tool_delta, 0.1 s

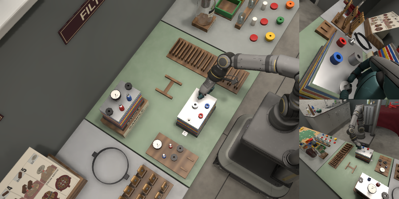R 144 1307 559, -1 100 0, -81 -1 -59, 10, tips 14 22 91, 15 53 92, 5 38 53. Base. Camera 2215, -8 92 39, 100 8 0

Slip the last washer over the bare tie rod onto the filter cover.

R500500490500500500504t500498500i500504500m500500500 B500500500
